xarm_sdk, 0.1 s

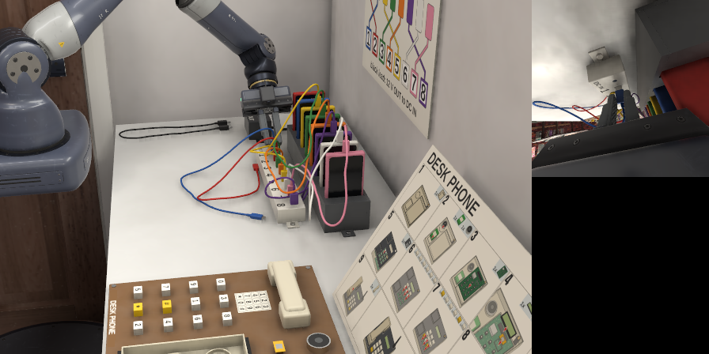R 576 28 862, 4 -71 -70, 100 1 4, 15. Base. Camera 312 -1496 1535, 14 88 -44, 99 -17 -1
arm.set_servo_cartesian([576.5, 28.5, 861.6, 176.5, 45.4, 88.0])
arm.set_gripper_position(115)
base.move(0.0, 0.0, 0.0)

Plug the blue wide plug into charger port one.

arm.set_servo_cartesian([576.6, 28.2, 853.3, 176.7, 44.9, 88.3])
arm.set_gripper_position(0)
base.move(0.1, 0.0, 0.0)
